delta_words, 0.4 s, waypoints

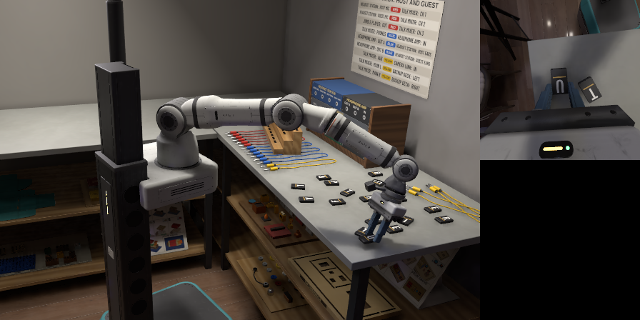R 425 763 1312, -31 94 -11, -35 -1 94, 31. Base. Camera 796, 1 38 93, 100 -3 0

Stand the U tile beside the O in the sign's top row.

R left 9 up 31 away 159 tipaway 10 cw 2 tipright 9 close 9 B500500500
